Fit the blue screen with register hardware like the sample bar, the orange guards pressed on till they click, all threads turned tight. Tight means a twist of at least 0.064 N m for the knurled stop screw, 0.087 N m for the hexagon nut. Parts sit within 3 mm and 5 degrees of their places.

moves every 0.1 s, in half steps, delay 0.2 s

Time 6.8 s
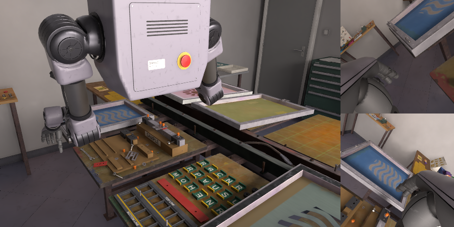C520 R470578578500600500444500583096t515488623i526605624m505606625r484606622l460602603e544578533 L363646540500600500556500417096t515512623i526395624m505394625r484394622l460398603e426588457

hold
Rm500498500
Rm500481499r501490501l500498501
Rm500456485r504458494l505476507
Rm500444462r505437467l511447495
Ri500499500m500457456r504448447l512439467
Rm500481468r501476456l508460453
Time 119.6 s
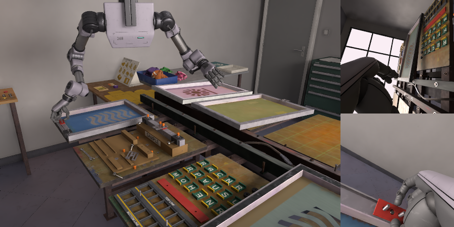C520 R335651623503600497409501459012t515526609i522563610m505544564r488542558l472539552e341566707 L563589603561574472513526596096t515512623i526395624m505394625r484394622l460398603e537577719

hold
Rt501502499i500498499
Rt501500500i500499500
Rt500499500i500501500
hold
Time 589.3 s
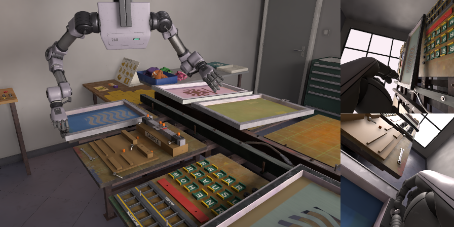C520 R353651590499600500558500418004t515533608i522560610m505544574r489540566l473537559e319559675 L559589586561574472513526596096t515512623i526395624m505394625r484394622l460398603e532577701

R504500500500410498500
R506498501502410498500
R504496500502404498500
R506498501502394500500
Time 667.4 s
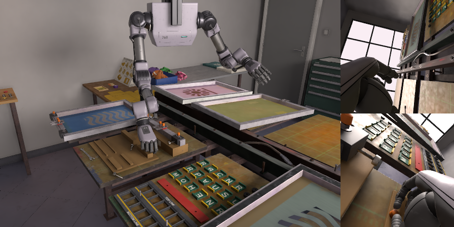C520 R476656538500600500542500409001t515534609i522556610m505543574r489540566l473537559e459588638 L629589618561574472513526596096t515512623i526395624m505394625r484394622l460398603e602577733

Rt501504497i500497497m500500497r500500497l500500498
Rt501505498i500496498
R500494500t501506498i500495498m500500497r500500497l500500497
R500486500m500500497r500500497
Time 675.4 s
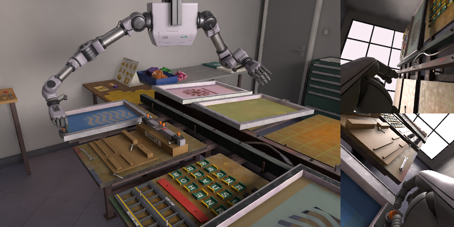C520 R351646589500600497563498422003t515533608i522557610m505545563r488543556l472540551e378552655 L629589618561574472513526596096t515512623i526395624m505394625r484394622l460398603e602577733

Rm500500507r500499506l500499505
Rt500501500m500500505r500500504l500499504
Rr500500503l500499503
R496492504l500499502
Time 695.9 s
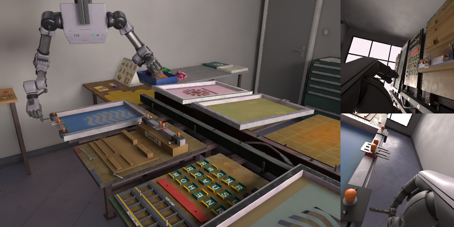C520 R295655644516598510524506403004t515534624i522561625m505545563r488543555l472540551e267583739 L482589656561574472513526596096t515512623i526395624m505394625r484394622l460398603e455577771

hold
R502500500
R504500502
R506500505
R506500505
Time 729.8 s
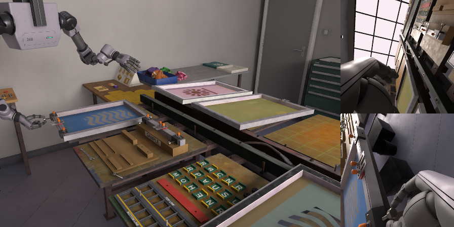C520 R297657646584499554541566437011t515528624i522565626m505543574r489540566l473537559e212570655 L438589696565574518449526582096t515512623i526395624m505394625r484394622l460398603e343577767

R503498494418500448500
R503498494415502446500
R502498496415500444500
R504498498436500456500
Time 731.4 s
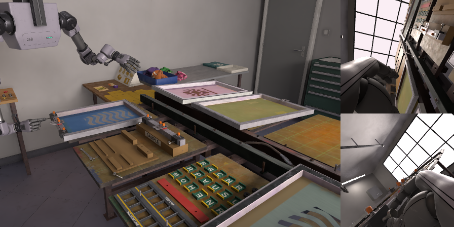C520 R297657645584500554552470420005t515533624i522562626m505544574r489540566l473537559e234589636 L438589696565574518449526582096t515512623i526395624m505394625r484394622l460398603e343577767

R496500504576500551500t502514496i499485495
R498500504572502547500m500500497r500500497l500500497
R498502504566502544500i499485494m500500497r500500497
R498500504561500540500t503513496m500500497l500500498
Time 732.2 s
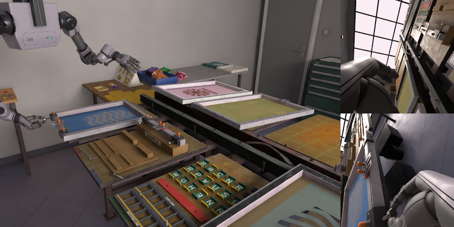C520 R297657646584499554541566437003t514534624i522559625m505544568r489540560l473537555e213571653 L438589696565574518449526582096t515512623i526395624m505394625r484394622l460398603e343577767

R498500502560500542500
R498500502566500544500
R498500502578500549500i499486495m500501498r500501499l500501498
R498500502589500558500
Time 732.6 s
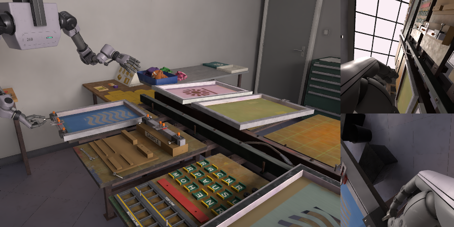C520 R297657646584499554519594471003t514534624i521559625m505544565r488542557l473538553e213568659 L438589696565574518449526582096t515512623i526395624m505394625r484394622l460398603e343577767

R498498502597500563500
R500498502597500563500
R500498500599498563500t504514495i499488495l500501500
R500498500599498563500
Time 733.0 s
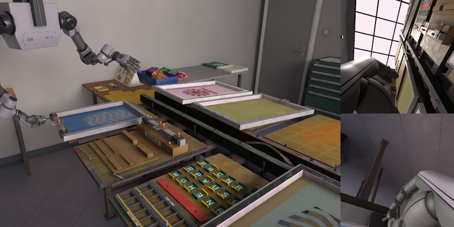C520 R297656646585500553480593532004t514533624i521558625m505545563r488543556l473539551e216573656 L438589696565574518449526582096t515512623i526395624m505394625r484394622l460398603e343577767

R500498498597498561500
R500498498601498561500
R500500496601498561500
R500500496595500559500
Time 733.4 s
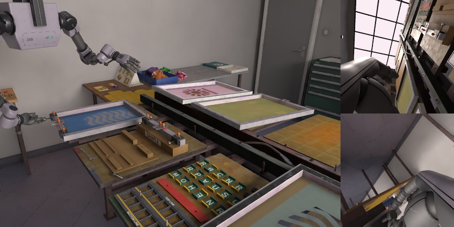C520 R297655646585501553450536579004t513532624i521557625m505545563r488543556l472540551e224583640 L438589696565574518449526582096t515512623i526395624m505394625r484394622l460398603e343577767

R500498498564500542500t506515496i499490496
R498500498529500517500
R498500500t507515496i499488496
hold
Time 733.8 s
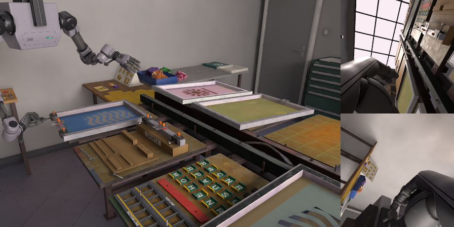C520 R297655646584501554448474581004t513532624i521558625m505545563r488543556l472540551e237591628 L438589696565574518449526582096t515512623i526395624m505394625r484394622l460398603e343577767

R498500500500500500500t505512497i499490497
R500502500498500500500t502505499i500496499
R500502502490500495500t499500500i500500499
R498502504460502474500t499499500i500501500
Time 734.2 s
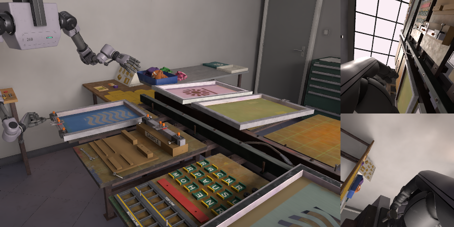C520 R297655646584500554448472581004t514532624i521558626m505545563r488543556l472540551e238591628 L438589696565574518449526582096t515512623i526395624m505394625r484394622l460398603e343577767

R498502504428502451500i500501499
R498502504409502440500t500499500i500501500
R500502502403500437500t500499500i500503500
R500502502399502437500t500498499
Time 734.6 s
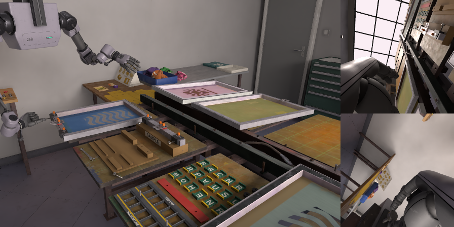C520 R297656646584500554447513584007t512529625i522559625m505545563r488543556l472540551e231588632 L438589696565574518449526582096t515512623i526395624m505394625r484394622l460398603e343577767

R500502502401502437500t501498499
R500502502400502435500
R502504500399502437500t501500500i500502500m500499505r500498504l500499504
R502504498405502439500t501501501m500498507r500497506
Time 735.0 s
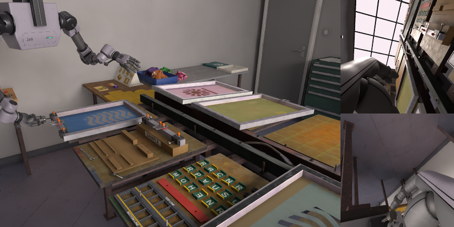C520 R297656646584499554470582548011t513528624i522562625m505545563r488543556l472540551e219579647 L438589696565574518449526582096t515512623i526395624m505394625r484394622l460398603e343577767

R502504498409502441500t501501501i500502500m500498508r500498508l500499505
R500504498418502448500m500500506l500499504
R500504500430504455500t501500500m500501504r500500504l500499504
R498502500437504460500t501500500
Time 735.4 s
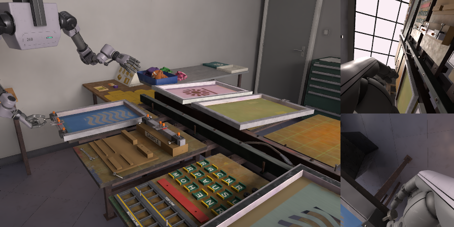C520 R297657646584499555511598485010t514528624i522564625m505542571r489540563l473539556e214569659 L438589696565574518449526582096t515512623i526395624m505394625r484394622l460398603e343577767

R498502498441502463500
R500502496441500463500m500500501r500500501
R502502496439500462500
R502502496437500460500
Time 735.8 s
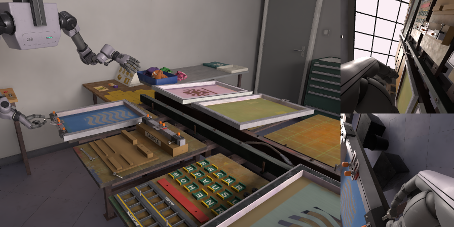C520 R297657646584499554536576445011t515528624i522564625m505544573r489540565l473538559e212569657 L438589696565574518449526582096t515512623i526395624m505394625r484394622l460398603e343577767

R500500496428500453500
R503498494420502449500
R503498494415502446500
R502498496415500444500
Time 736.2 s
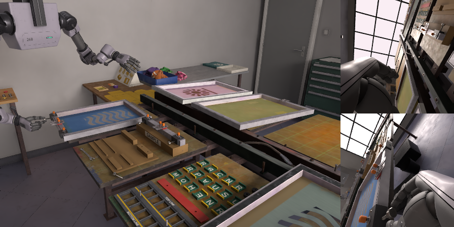C520 R297657646584500555552529420011t515528624i522564625m505544574r489540566l473538559e216576649 L438589696565574518449526582096t515512623i526395624m505394625r484394622l460398603e343577767

R502498498432500454500
R504498498464500475500
R502498504
hold
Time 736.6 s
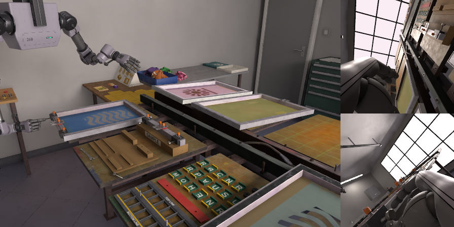C520 R298657644585500553550468420011t515528624i522564625m505544574r489540566l473538559e234589637 L438589696565574518449526582096t515512623i526395624m505394625r484394622l460398603e343577767

R500500502500498500500
Rt500504500i500498500
R500498500t500506500i499496500
R500498502
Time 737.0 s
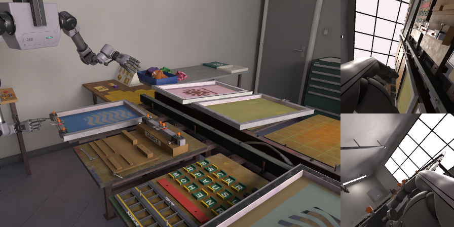C520 R298657645584500554551466421011t515528624i522564625m505544574r489540566l473538559e236590636 L438589696565574518449526582096t515512623i526395624m505394625r484394622l460398603e343577767

R500500502502500500500t500503500i499495500
R500500500506500503500t501499500i500497500
R500500500510500505500t501505498i500495498m500500499r500500499
R500500502525500516500t501512496i499491496m500500497r500500497l500500498
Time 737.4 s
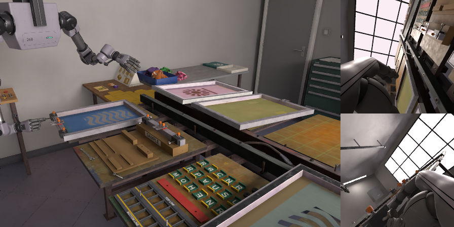C520 R298657645584500554551467421005t515532625i522561626m505544574r489540566l473538559e235590636 L438589696565574518449526582096t515512623i526395624m505394625r484394622l460398603e343577767

R500502504553500535500t502516495i499487495
R498502504572500547500m500500497r500500497l500500497
R498502502576500549500m500500497r500500497
R498502502568500544500i499487495m500500497l500500498
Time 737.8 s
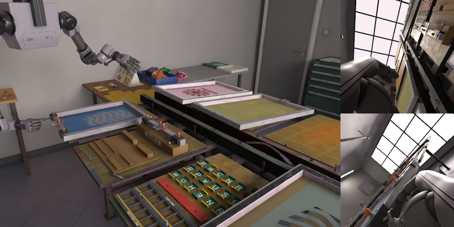C520 R297657645584499554554498416003t514534624i522560625m505544571r489540563l473538557e228585641 L438589696565574518449526582096t515512623i526395624m505394625r484394622l460398603e343577767

R498500504564500542500m500500497r500500497l500500498
R498500504559500539500
R498500502553500535500m500500497r500501497l500501498
R500500502551500535500
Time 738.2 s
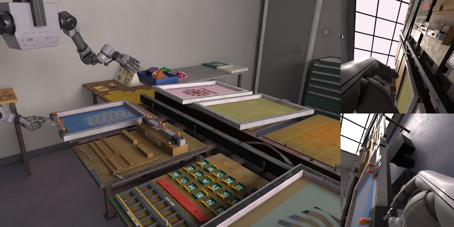C520 R297657646584499555547552429002t514534624i522560625m505544568r489540560l473538555e215574650 L438589696565574518449526582096t515512623i526395624m505394625r484394622l460398603e343577767

R500500502555500535500t503513496i499487495m500500497r500501498l500501498
R498500502559500539500
R498502502562500542500m500501498r500501499l500501498
R498500502568500546500
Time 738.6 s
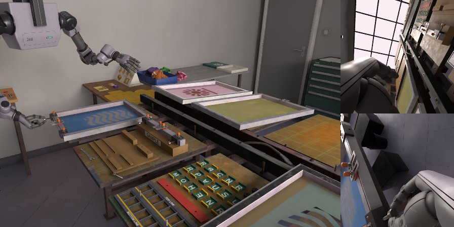C520 R297656646584498554530584456002t514534624i522560625m505544565r488541557l473539553e212569657 L438589696565574518449526582096t515512623i526395624m505394625r484394622l460398603e343577767

R500500502581500554500
R500500502593500561500m500501499r500501499l500501499
R498500502597500563500
R498498502599500563500
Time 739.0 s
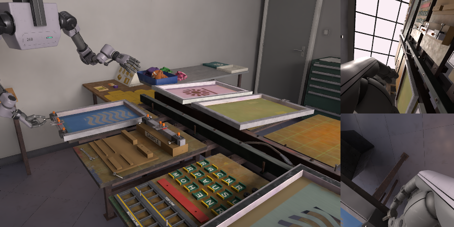C520 R297656646584499554497600506003t513534624i522559625m505545563r488542557l472540551e215569659 L438589696565574518449526582096t515512623i526395624m505394625r484394622l460398603e343577767

R498498502597498563500
R500498500599498561500
R500498500599498561500
R500498498599498561500
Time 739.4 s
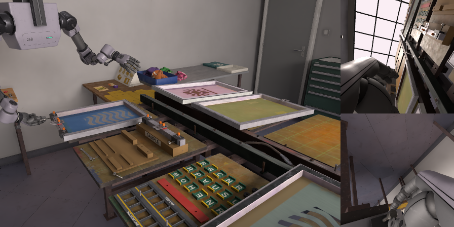C520 R297656646585501553459564565004t513533624i521558625m505545563r488543556l472541550e220579646 L438589696565574518449526582096t515512623i526395624m505394625r484394622l460398603e343577767

R500498498601498563500t505515495i499490496
R500498498586500552500
R500500498550500529500
hold
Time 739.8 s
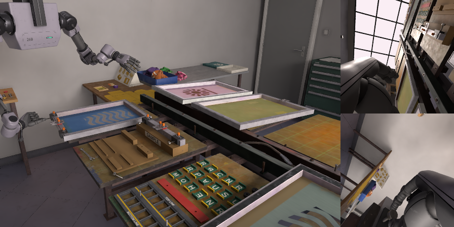C520 R297655646584501553447488584004t512533624i521558625m505545563r488543556l472541550e232589632 L438589696565574518449526582096t515512623i526395624m505394625r484394622l460398603e343577767

Rt506513497i499490497
R498500502500500500500t506514496i499489496
R498500502498500500500t504508498i500493498
R500500502496500498500t500502499i500499499
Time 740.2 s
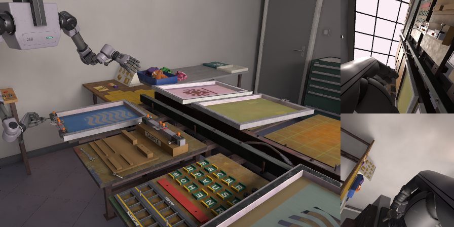C520 R297655646584500554448473581004t513533624i521559625m505545563r488543556l472541550e238591628 L438589696565574518449526582096t515512623i526395624m505394625r484394622l460398603e343577767

R498502502481500488500t499500500i500501500
R498502504447500465500t499500500
R498502504417502446500t500500499i500501500
R498502504403502437500t500500499i500501500
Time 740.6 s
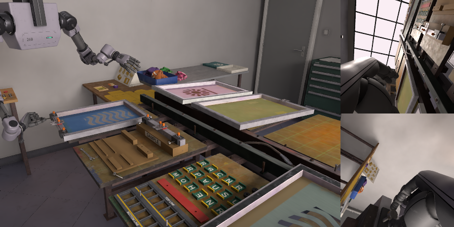C520 R297655646584501554447483583006t512531624i522560625m505545563r488543556l472541550e236591629 L438589696565574518449526582096t515512623i526395624m505394625r484394622l460398603e343577767

R500502504401502437500t500499499i500502500
R500502502401500437500
R500504502401502437500t501499500
R500504500401502437500t501500500
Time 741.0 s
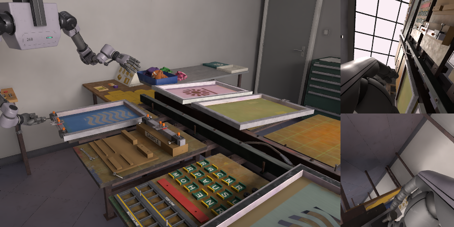C520 R297656646584500554457559568009t512529624i522561625m505545563r488543556l472541550e223583641 L438589696565574518449526582096t515512623i526395624m505394625r484394622l460398603e343577767

R500504500401502439500t501499500i500501500m500499502r500499502l500499501
R502502498403502439500
R500502498411502444500t501500500i500502500m500499505r500499505l500499504
R500504498422502451500t501500501m500500506r500499505l501498505
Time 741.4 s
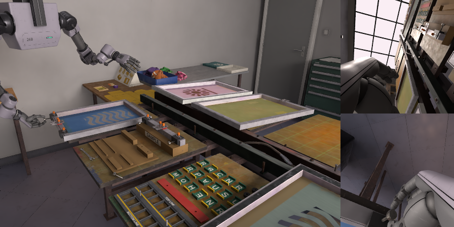C520 R297656647584499554495599509010t513529624i522562625m505545564r488542557l472540551e216572656 L438589696565574518449526582096t515512623i526395624m505394625r484394622l460398603e343577767

R500504498434502458500t501500501m500500506r500499506l501498506
R500502498441502463500i500501501m500500506r500499505l500499504
R500502498441502463500t501500500m500499504l500500503
R500502498439502462500m500499503l500500502
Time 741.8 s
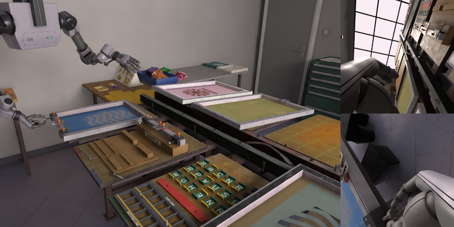C520 R297657646584499555528587459011t514528624i522564625m505544570r489541563l473538557e213568659 L438589696565574518449526582096t515512623i526395624m505394625r484394622l460398603e343577767

R500502496439500462500r500500501
R500500496436500458500m500500501
R503500494424500449500
R503498494417500446500
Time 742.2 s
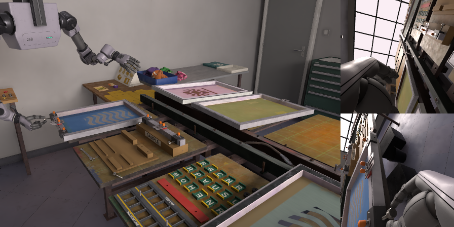C520 R297657646584500555547552429010t515528624i522564626m505543574r489540566l473538559e213572652 L438589696565574518449526582096t515512623i526395624m505394625r484394622l460398603e343577767

R503498494417500446500
R502498498421500447500
R504496498445500463500
R504496500474500482500
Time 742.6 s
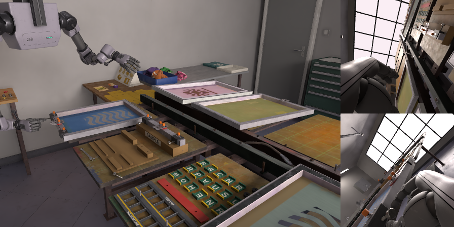C520 R297657645584500554554487417010t515528624i522564626m505543574r489540566l473538559e226584642 L438589696565574518449526582096t515512623i526395624m505394625r484394622l460398603e343577767

hold
hold
Rt500501500i500497500
Rt500505500i499494500
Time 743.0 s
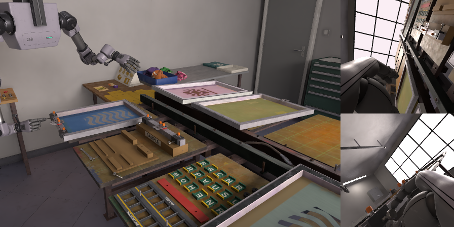C520 R297657645584500554551466421010t515528624i522564626m505543574r489540566l473538559e236590636 L438589696565574518449526582096t515512623i526395624m505394625r484394622l460398603e343577767

R500500502502500500500i499493500
R500500502504500502500t500505500i499493499
R500500502508500505500t500501500i499496499
R500500502515500509500t501506498i499491497m500500499r500500499l500500499
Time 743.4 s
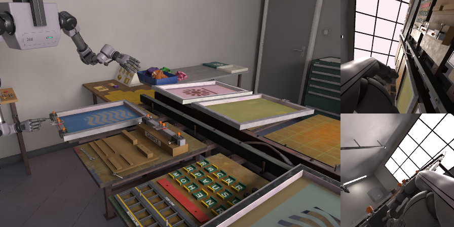C520 R298657645584500554551466421005t515532625i522560627m505543574r489540566l473538559e236590636 L438589696565574518449526582096t515512623i526395624m505394625r484394622l460398603e343577767

R500502504542498526500t502512496i499486495m500500497r500500497l500500497
R498502504568498544500t502515495i499484493
R498500504578500551500i499485494m500500497r500500497
R498500504572502547500m500500497r500500497l500500498
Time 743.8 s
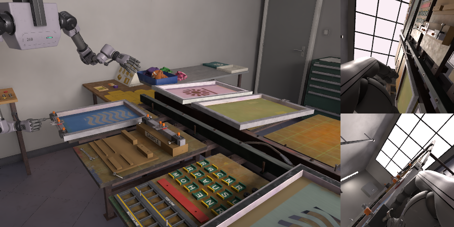C520 R298657645584499555555490417003t514533624i521559626m505543572r489540564l473538557e230587640 L438589696565574518449526582096t515512623i526395624m505394625r484394622l460398603e343577767

R498502504566500544500m500500497l500500498
R498502504561500540500t504513496m500500497r500500497l500500498
R498500504555500537500m500500497r500501497l500501498
R498500504551500535500
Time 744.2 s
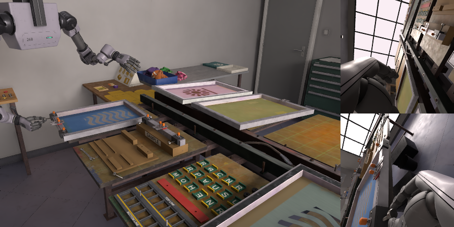C520 R297657646584499555549548427003t513533624i521558626m505544569r489540561l473538555e216575650 L438589696565574518449526582096t515512623i526395624m505394625r484394622l460398603e343577767

R498500504553500535500m500500497r500501497l500501498
R498500504557500537500
R500500502560500542500
R500498502566500544500m500501498r500501499l500501499
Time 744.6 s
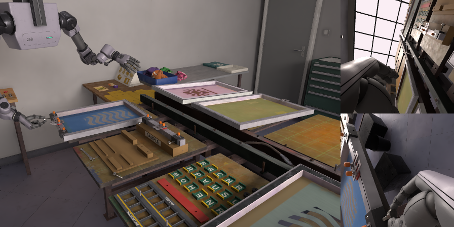C520 R297657646584499554532581452003t514533624i521558626m505544565r488541557l473539553e212569656 L438589696565574518449526582096t515512623i526395624m505394625r484394622l460398603e343577767

R500498502578500549500
R500498502589500556500
R500498502595500563500
R500498502599498563500
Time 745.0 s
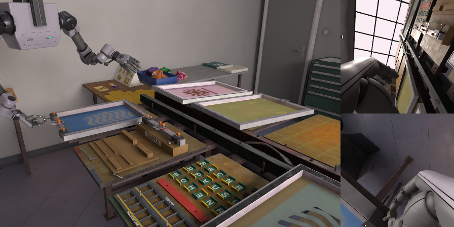C520 R297656646585499553502600499003t513533624i521558626m505545563r488542556l472540552e214569660 L438589696565574518449526582096t515512623i526395624m505394625r484394622l460398603e343577767

R500498500599498563500
R500498500601498563500
R500498500601498563500
R500496498601498561500t506515496r500501500l500501499
